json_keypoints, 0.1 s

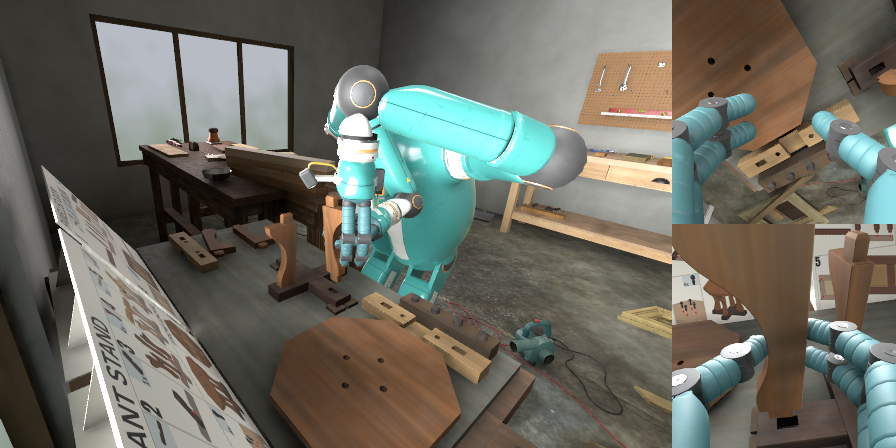R 431 152 956, 98 -5 -20, -7 -100 -7, 22, tips 0 -19 144, 12 20 146, -12 20 145. L 521 287 1015, 0 0 -100, -61 -80 0, 41, tips 0 30 145, 12 -28 146, -12 -28 146. Base. Camera 870 629 1248, -63 -69 -36, -75 66 5
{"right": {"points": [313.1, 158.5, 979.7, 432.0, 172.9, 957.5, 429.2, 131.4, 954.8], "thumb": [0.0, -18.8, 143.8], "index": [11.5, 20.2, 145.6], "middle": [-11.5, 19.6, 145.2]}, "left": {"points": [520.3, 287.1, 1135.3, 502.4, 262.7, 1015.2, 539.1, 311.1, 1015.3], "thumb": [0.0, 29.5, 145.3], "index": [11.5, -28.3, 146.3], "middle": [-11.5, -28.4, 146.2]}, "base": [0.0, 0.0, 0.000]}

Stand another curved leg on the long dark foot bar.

{"right": {"points": [312.6, 158.5, 965.4, 431.4, 166.2, 944.7, 430.0, 139.1, 944.8], "thumb": [0.0, 9.4, 130.1], "index": [11.5, -5.6, 134.6], "middle": [-11.5, -4.1, 135.3]}, "left": {"points": [520.3, 287.1, 1135.1, 502.4, 262.7, 1015.1, 539.2, 311.0, 1015.1], "thumb": [0.0, 28.8, 145.3], "index": [11.5, -27.8, 146.2], "middle": [-11.5, -28.5, 146.2]}, "base": [0.1, 0.1, 0.000]}
